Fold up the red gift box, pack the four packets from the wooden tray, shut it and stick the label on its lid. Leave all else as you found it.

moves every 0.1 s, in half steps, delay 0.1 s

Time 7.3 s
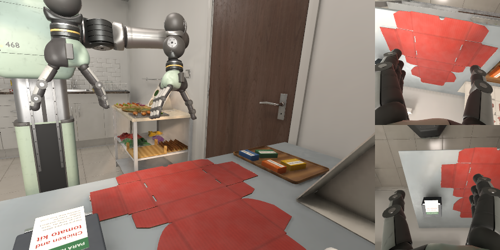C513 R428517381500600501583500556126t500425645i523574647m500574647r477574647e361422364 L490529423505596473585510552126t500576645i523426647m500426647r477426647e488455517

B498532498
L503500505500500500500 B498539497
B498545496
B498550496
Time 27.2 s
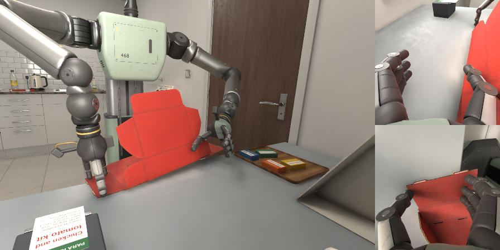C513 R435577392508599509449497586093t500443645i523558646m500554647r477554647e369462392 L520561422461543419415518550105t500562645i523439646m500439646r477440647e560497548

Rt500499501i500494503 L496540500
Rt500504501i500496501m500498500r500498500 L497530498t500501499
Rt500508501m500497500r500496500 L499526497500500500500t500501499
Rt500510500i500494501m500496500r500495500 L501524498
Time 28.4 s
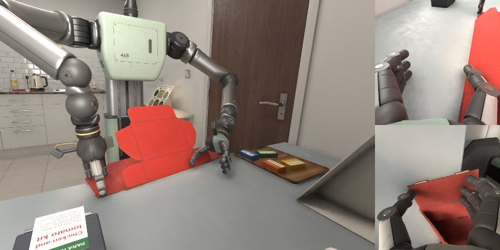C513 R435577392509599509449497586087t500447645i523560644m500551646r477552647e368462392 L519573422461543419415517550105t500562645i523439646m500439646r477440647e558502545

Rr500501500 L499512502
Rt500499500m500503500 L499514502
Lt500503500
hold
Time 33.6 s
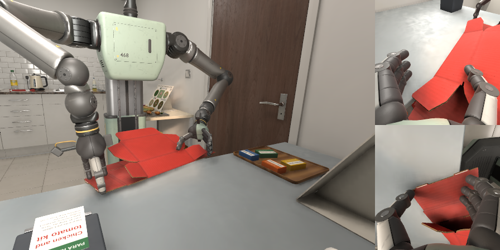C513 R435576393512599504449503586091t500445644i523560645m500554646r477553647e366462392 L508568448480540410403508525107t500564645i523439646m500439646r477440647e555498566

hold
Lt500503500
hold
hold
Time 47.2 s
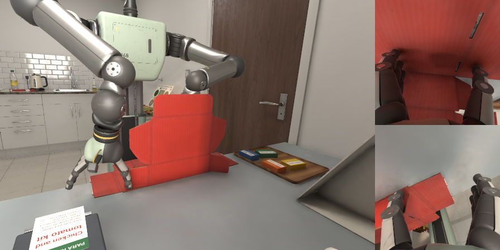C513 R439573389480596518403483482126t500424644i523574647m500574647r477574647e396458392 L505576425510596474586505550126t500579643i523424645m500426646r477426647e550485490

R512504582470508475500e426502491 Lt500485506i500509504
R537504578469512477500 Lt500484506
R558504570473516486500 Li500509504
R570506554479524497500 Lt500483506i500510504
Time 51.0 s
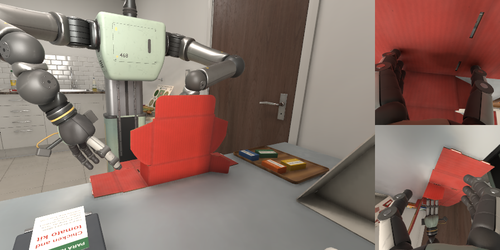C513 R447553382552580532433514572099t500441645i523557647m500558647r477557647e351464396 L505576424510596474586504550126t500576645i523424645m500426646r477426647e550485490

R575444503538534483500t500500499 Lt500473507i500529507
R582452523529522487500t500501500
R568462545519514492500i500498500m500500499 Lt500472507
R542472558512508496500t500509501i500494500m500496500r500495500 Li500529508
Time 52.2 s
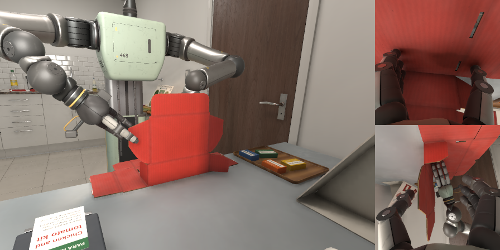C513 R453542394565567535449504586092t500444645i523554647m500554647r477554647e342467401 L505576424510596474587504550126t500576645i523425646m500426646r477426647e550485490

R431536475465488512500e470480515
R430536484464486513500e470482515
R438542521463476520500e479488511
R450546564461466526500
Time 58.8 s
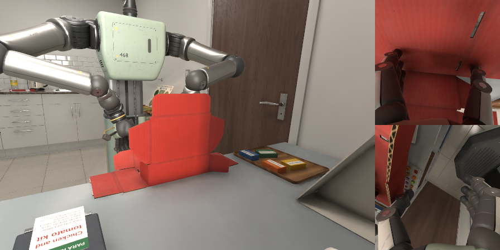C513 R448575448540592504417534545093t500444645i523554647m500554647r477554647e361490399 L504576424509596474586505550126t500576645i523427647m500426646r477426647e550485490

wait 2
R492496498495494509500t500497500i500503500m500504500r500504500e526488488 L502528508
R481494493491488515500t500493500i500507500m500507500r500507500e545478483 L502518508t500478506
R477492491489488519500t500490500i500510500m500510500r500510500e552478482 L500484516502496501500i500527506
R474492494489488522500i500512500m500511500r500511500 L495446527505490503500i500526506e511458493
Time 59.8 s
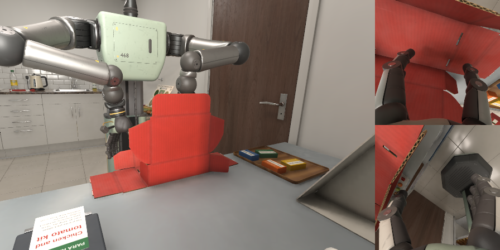C513 R439573445517598495405518527126t500428645i523573647m500574647r477571647e381482394 L500559434507599485570506572124t500567648i523438651m500426646r477426647e551466484

R476494493489488519500t500497500i500501500e579452493 L471476525509438508500e477432465
R476494493488488521500e582458500 L471492518507436509500e468442467
R474494494488486521500t500498499e580456503 L468498514505434508500e474462470
R474494494488486521500e578454507 L468498514505434508500e481492482
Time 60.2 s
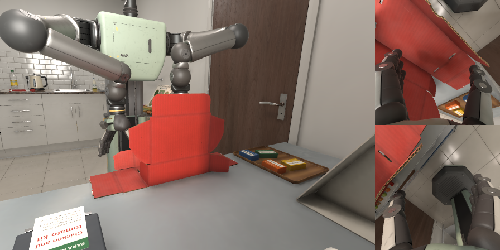C513 R434572443505599489402507518126t500425645i523574647m500574647r477574647e393474393 L494556438506600493535505594126t500575645i523427647m500426646r477426647e547456479

R474494494488488521500e573460511 L468498514505434508500e488512488
R474496489489488519500e564464517 L469498512503434507500
R473498486492488514500e542462511 L473508510503438507500
R471500485494488510500e524466503 L474518508503444507500e502566504
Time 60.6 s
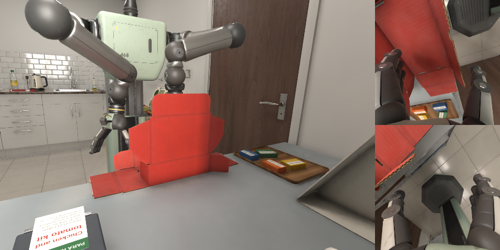C513 R428571440493598480400495508126t500425645i523574647m500574647r477574647e409465396 L488556440503600498486502599126t500576645i523426647m500426646r477426647e544456476

R471502483497488505500e497480498 L481544505502464504500e500566504
R470506480497488501500e471492490 L491574504e490542494
R469506477498488499500 L498580499498500499500e488530493
R466508475498488499500e434508482 L503572499498506499500e494536499
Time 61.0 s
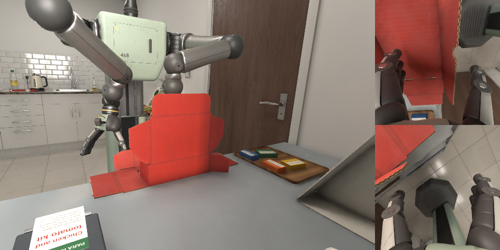C513 R422572435492597477400492499126t500424645i523574647m500574647r477574647e410460396 L485568441500600500464500593126t500576645i523426647m500426646r477426647e542466475

R466508475498488499500e425512481 L505554503499510502500e500538507
R468508476498488499500 L508536507499514502500e504528509
R480504483498490499500 L515522509498524499500e509516512
L522524513502534501500e508504510
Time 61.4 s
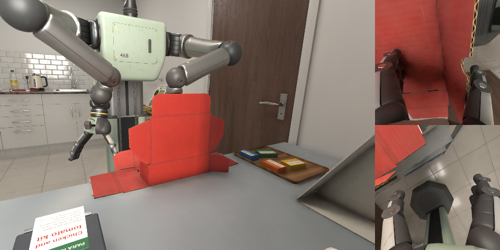C513 R414573430496597475401493489126t500424645i523574647m500574647r477574647e394462392 L486577441501600497476503597126t500576645i523424646m500425646r477426647e542473476

R501500498 L528526512505540503500e510502511
L529530510508542502500i500504502m500503501
L529534510511542502500i500506503
L529538510515542502500i500507503m500506503
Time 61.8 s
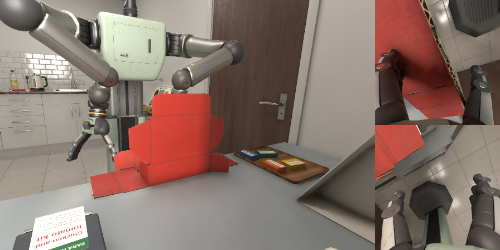C513 R414573430496597475401493489126t500424645i523574647m500574647r477574647e393462392 L492579443501600492504508600126t500576645i523420644m500422645r477424646e547472480

L520536510517530503500i500510504m500507503
L509534508520514502500i500512505m500509504r500504502
Li500514505m500511504r500505502
Li500515506m500512505
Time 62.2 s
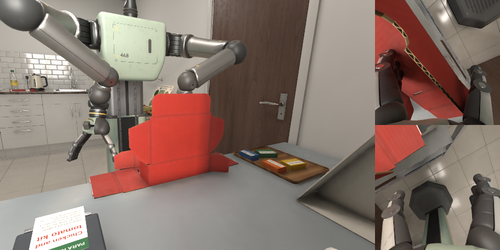C513 R414573430496597475401493489126t500424645i523574647m500574647r477574647e393462392 L494579443500599489516511598126t500576645i523419644m500421644r477423645e549471483

Li500516506m500513505r500506503
Li500517506m500513505
Li500518506m500514505
R498498499 Li500518506m500514505r500506503
Li500518506m500515505r500506503
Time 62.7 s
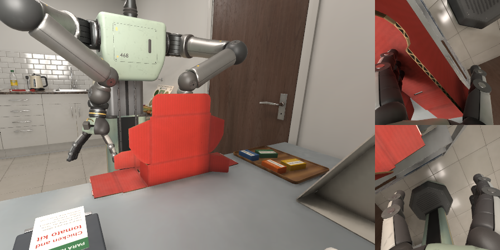C513 R414573429496597475401493489126t500424645i523574647m500574647r477574647e393462392 L494579443500599489515511598126t500576645i523422645m500422645r477425646e549471483

Li500519506m500515505
Lm500516505r500506503
Li500519507m500516506
R508500486 Li500519507
R526504457e467494497 Lt500499499i500520506m500516506r500505503
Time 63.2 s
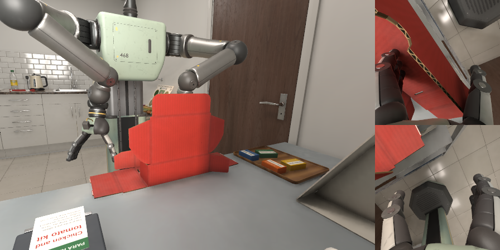C513 R414573429496597475401493489126t500424645i523574647m500574647r477574647e392461391 L494579442500599488515512598126t500576645i523424646m500424646r477426646e549471483

R540506433502500501500e445502495 Li500520506
R545506424506500501500e445500498
R552502429513500501500e454498498 Lm500516505
R567494442523498500500e466500498 Lt500501500i500519506
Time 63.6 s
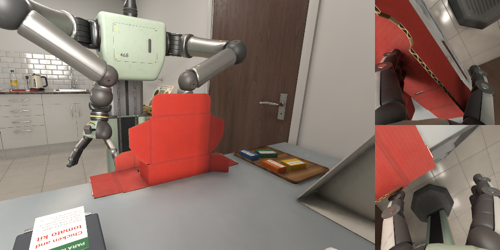C513 R423574416495597478401492489126t500425645i523574647m500574647r477574647e382461391 L494579442500599488515512598126t500574644i523425646m500425647r477427647e550471484

R579492466532498498500e495504501 L503534514526506499500
R586494493537496501500t500499500 Lt500501501i500520506r500503502
R582500519536492505500
R570506542535486507500
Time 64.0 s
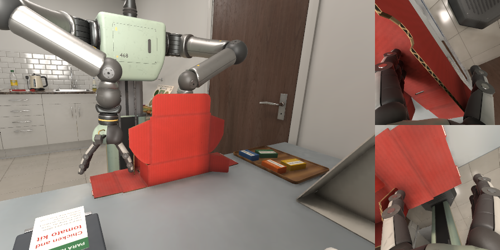C513 R440573411494600502401494484126t500425645i523574647m500574647r477574647e387462391 L494579442499599488516512598126t500576644i523426647m500426647r477427648e550471484

R549510555528486507500 Lr500502501
R523506558516492505500
R504502549t500499500 Lr500502500
R499502525
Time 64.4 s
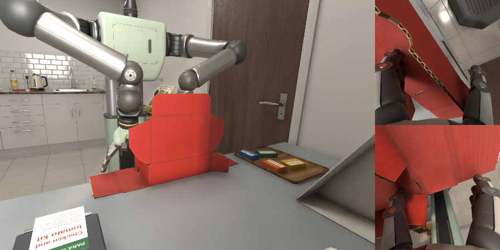C513 R448575423489598518403493476126t500425645i523574647m500574647r477574647e396466392 L494579442499599488516512598126t500576645i523426647m500426647r477427648e550471484

R499502506 Lt500499500
R500500500
R494498483497502498500t500503500i500497500m500497500r500497500 Lr500501501
R479494441487508495500t500507500i500494500m500494500r500493500 Li500520505
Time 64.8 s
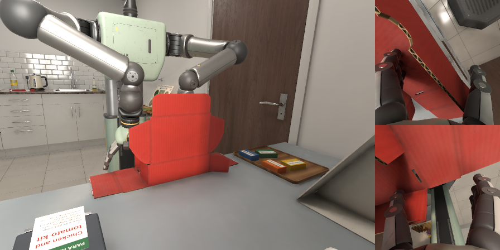C513 R448575424489598517403493476126t500424645i523574647m500574647r477574647e395466392 L494579442499599489516511598126t500575645i523426647m500426647r477427647e550471484

R452492416476512493500t500510500i500491500m500491500r500490500
R415492431465512493500t500510500i500490500m500490500r500490500 Lr500501501
R410494463465510493500t500509499i500490499m500489499r500490499e419482498
R448496485477506496500t500508499i500490499m500489499r500489499 Lt500501500m500516504
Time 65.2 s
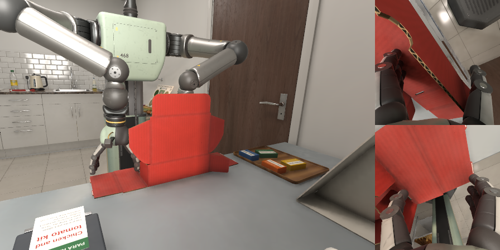C513 R438574411494600502401494484114t500433646i523565647m500565647r477564647e383462391 L494579442499599489516511598126t500575645i523426646m500426647r477427647e550471484

Rt500507500i500490500m500489500r500489500 Lr500500501
Rt500506500i500489500m500489500r500489500
Rt500507499i500489500m500489500r500489500 Lr500499500
R500500500t500508499i500488500m500488500r500488500
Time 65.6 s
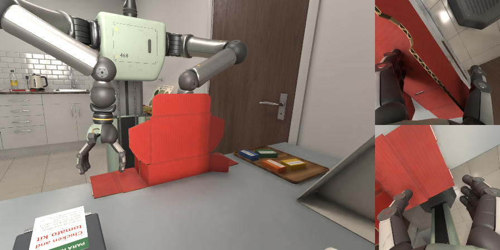C513 R431573408496600492401495487090t500442646i523551647m500550646r477550647e378461391 L494579442499599489516511598126t500576645i523426646m500427646r477427647e550471484

Rt500509499i500489500m500489500r500489500
R498502499t500509500i500495500m500495500r500495500 Li500520506m500515505
Rt500510500i500495500m500496500r500496500 Lt500499500
Rt500510500
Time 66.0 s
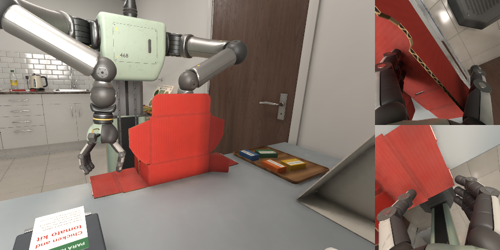C513 R431573408496600492401495487072t500450645i523540647m500540646r477539647e377461391 L494579442499599489516511598126t500576645i523426646m500427646r477427647e550471484

Rt500500501i500498500 Li500520506m500515505
R500500500t500508500i500494500m500494500r500494500 Lr500499500
R497500501t500502500i500499500m500499500r500499500
R477502507504502486500t500504500e439496505
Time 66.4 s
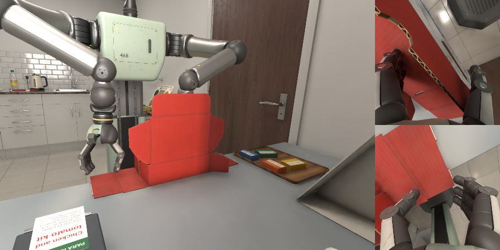C513 R431573408496600492401495487062t500457645i523536647m500536646r477536647e377461391 L494579442499599489516511598126t500575645i523426646m500426646r477426647e550471484

R451504515507506469500t500502500i500502500m500502500r500502500e358500520
R432504520510510460500t500502500e311508548
R431512522511512455500
R440520522510512452500
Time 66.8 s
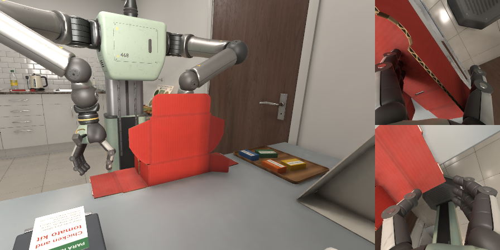C513 R421574412518598497402518493060t500460645i523537647m500537646r477537647e342463400 L494579442499599489516511598126t500575645i523426646m500426646r477426647e550471484

R447524519508512451500 Lr500499499
R460534516503516448500
R476544509496520449500 Lt500501499
R481550505493522449500 Lt500501500i500521507r500499500
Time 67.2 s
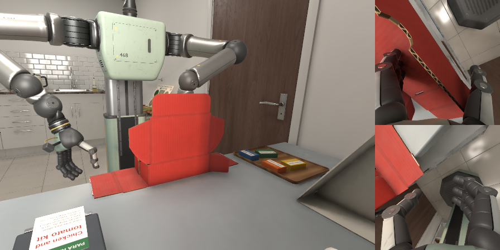C513 R412580416552585497415552505059t500460645i523538647m500537646r477537647e318468419 L494579442499599489516511598126t500575645i523426646m500426646r477426646e550471484

R488552500491522448500t500504500i500497500m500497500r500497500
R497556493490524447500t500506499
R507552488491520453500t500502500i500498500m500499500r500499500
R522534478495512469500t500504500i500498500m500498500r500498500
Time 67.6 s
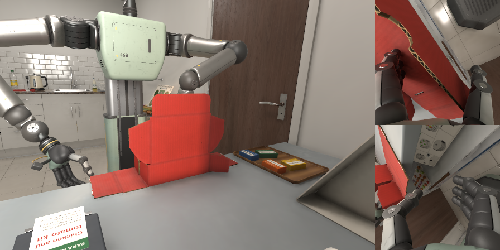C513 R411591415577561482441580513054t500464645i523536647m500535646r477535647e324482417 L494579442498599489516511598126t500577645i523425647m500426646r477426646e550471484

R534514467t500500501i500499500m500499500r500499500e516538500 Lt500499500i500522506m500516506
R534494462t500500501e496508507
R526474469t500499500e483486509
R520446482e471466513
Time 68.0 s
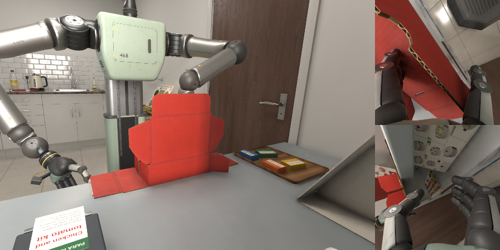C513 R416593408582553478449585514053t500464645i523535647m500535647r477535647e326487417 L494579442498599489516511598126t500576645i523426647m500426647r477426646e550471484

R516426496 Li500521505r500498500
R522416506497496501500 Lm500515505
R531418511495492501500
R541428506488482504500 Lm500515504
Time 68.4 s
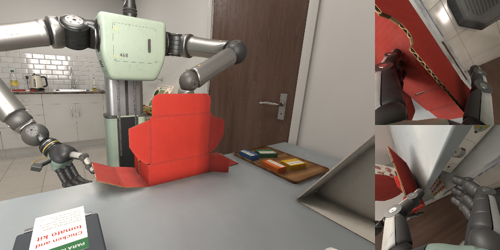C513 R421577407582553478448585512052t500465645i523535647m500535647r477535647e317475421 L494579442498599489516511598126t500576645i523426647m500426647r477426647e550471484

R549444496479470508500 Lr500498500
R554454483471458510500
R555464474468452511500t500498499
R560470470467450513500
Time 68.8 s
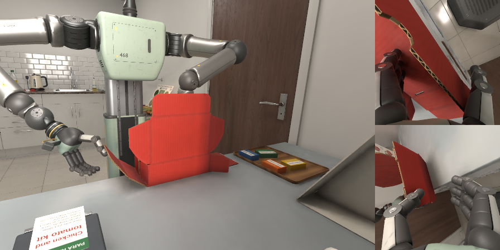C513 R431565406583555489444581484052t500465645i523535647m500535647r477535647e318471420 L494579442499599489516511598126t500576645i523426646m500426647r477426647e550471484

R566472472465448512500 Lr500498499
R572476478468452511500t500498500
R574482489472460511500e561498448
R574490505481476508500t500498501e564502452
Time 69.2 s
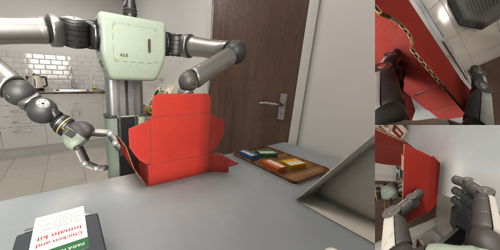C513 R445559401579561505451568445053t500464644i523535647m500535647r477535647e329471410 L494579442499599489516511598126t500576645i523426646m500426647r477426647e550471484

R568500519491490504500
R559508526497496501500
R548516524 Li500520506
R541526522
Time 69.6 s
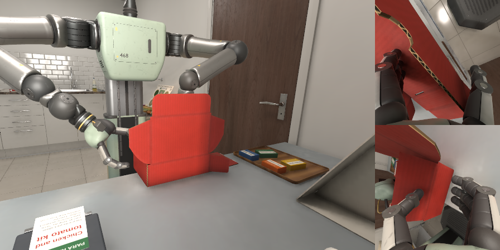C513 R458560405577563508455563437053t500464645i523535647m500535647r477535647e339474404 L494579442498599489516511598126t500576645i523426646m500426647r477426647e550471484

R534532518t500498501
R521524512
hold
hold
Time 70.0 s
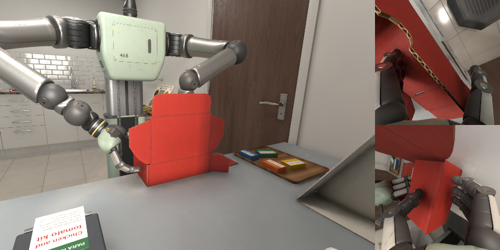C513 R464564407578562508455563437054t500463645i523535647m500535647r477535647e344478402 L494579442498599489516511598126t500576645i523426646m500426646r477426647e550471484

hold
R502504501497502505500
R510510503487512522500t500502500i500499500m500499500r500499500 Li500521506
R516516505475524538500t500506499i500497500m500497500r500497500
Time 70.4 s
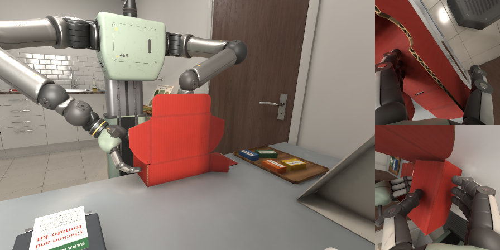C513 R463565407576565505452561436054t500462645i523535647m500535647r477535647e346477401 L494579442498599489516511598126t500576645i523426646m500426646r477426647e550471484

R518518501472526539500 Lm500515505
R513520494473524533500t500506499i500497500m500497500r500497500
R509520489477520526500t500506499i500497499m500497499r500497499
R504518489480516521500m500498500e575502484
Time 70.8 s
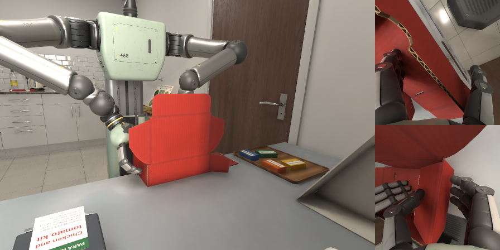C513 R466568408558580482431536437049t500466644i523532647m500532647r477532647e358478396 L494579442498599489516511598126t500576645i523426646m500426646r477426646e550471484

R503518488484514519500r500498500
R502516489485512517500t500505500i500498500m500498500r500498500
R501514491487512518500t500505500i500498500m500498500r500498500 Lr500499499
R499514490487514518500t500506500i500497500m500497500r500497500
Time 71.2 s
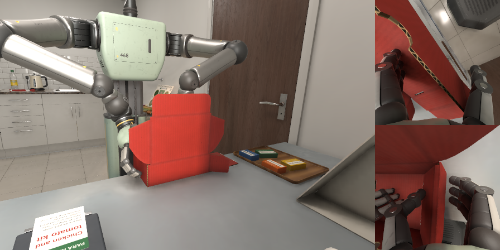C513 R467572405545583467421519441044t500468644i523530646m500530646r477530646e372479394 L494579442498599489516511598126t500576645i523426646m500426646r477426646e550471484

R499514490486516520500t500507499i500496500m500496500r500497500
R499514490488516521500t500507499i500496500m500496500r500496500 Lr500499500
R500508493t500508498i500495499m500495499r500495499 Li500522506
R495506492497504505500t500509498i500496499m500495499r500495499
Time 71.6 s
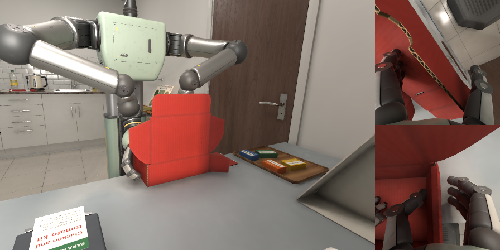C513 R467574404528585455414502449036t500472644i523526646m500526646r477526646e389483395 L494579442498599489516511598126t500576645i523426646m500426646r477426646e550471484

R491506492t500510498i500496499r500496499 Li500522507m500516506
Rt500511498i500497500m500497500r500497500 Lt500501501
R491506492t500512498i500497500m500497500r500497500 Lr500500501
Rt500512497i500497500r500497500
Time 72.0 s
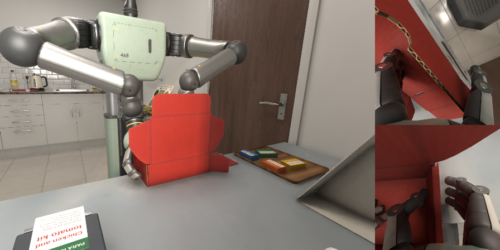C513 R466574403527585454413501450030t500474644i523521645m500522645r477521645e389484395 L494579442498599489516511598126t500577645i523425646m500425647r477425646e550471484

R491500492494500499500t500513496m500497499 Lt500498501i500523506m500517505
R490494494487500495500t500514496i500498499r500498499 Li500524506m500518505
R490490494484500492500t500517495i500496499m500496499r500496499 Lr500501501
R491488495482500491500i500496499m500496499r500496499 Lt500499500
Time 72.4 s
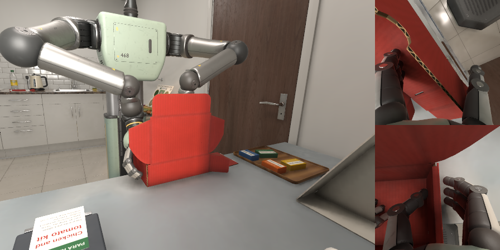C513 R466573403530581449414501450027t500474644i523519645m500519645r477519645e389484395 L494579442498599489516511598126t500576645i523426647m500426647r477425647e550471484

R492488498480500490500t500518494i500496499r500496499 Lr500501500
R492490498477502488500t500518494i500496499m500496499r500496499 Lt500499499
R489490498476502486500t500519494i500496500m500496500r500496500 Lt500499499
R489492498478500487500t500519493i500496499m500496499r500496499
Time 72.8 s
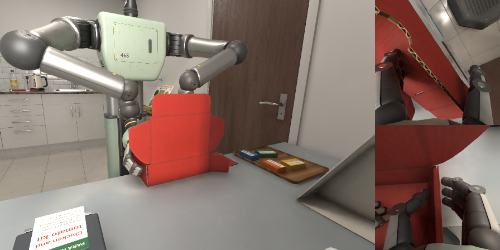C513 R466571403536569437413500450019t500478644i523514644m500515644r477514644e391486396 L494579442498599489516511598126t500575645i523426647m500426647r477426646e550471484

R490500497485500494500t500519493i500496500m500496500r500496500
R491508495t500520492i500495499m500495499r500496499 Lt500501500
R491512495t500520492i500494499r500495499
R492518493500500500500t500521491m500494498 Lt500501500
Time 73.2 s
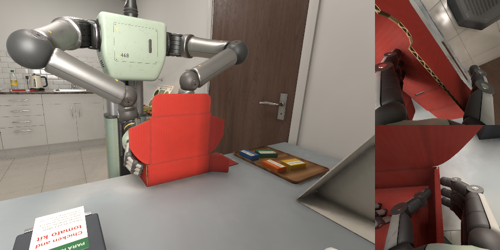C513 R466570403539562432413500450014t500480644i523513644m500512644r477512644e395484396 L494579442498599489516511598126t500575645i523426647m500426647r477426646e550471484

R492522493t500522491i500493498r500494499
R492526493t500517493i500495498m500495498r500495498 Lr500501501
R494528494t500506498i500498499m500498499r500498499
Rt500499500i500501500m500500501r500500499
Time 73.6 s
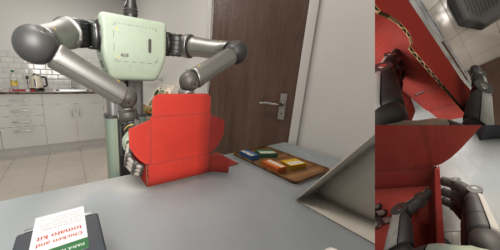C513 R466571403541560431413501450014t500481643i523513644m500513644r477513644e398481396 L494579442498599489516511598126t500576645i523426647m500426646r477426646e550471484

R494526494m500499500
Rm500499500r500499500
R496520495i500499500m500499499r500499500
Rt500498501i500504502m500503502r500505503
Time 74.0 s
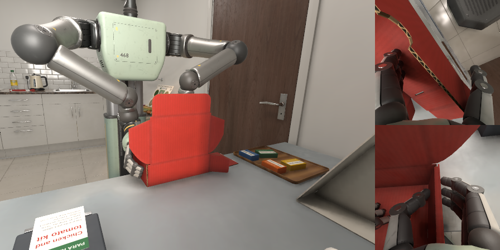C513 R466572403539563433413501450018t500478644i523514645m500514645r477514644e397482396 L494579442498599489516511598126t500576645i523426647m500426646r477426646e550471484

Rt500502500i500502501m500502501r500504502
Rt500505499i500500501m500500501r500501501
Rt500502501i500504501m500504501r500503501 Lr500502501
Rt500502501
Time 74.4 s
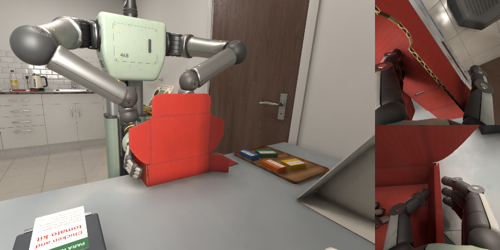C513 R466572404539564434413501450021t500477644i523516646m500515646r477517646e397483396 L494579442498599489516511598126t500576645i523426647m500426646r477426647e550471484

Rt500503501
R499514495r500502500
hold
Rt500502500i500502500m500502500r500502500
R498506496
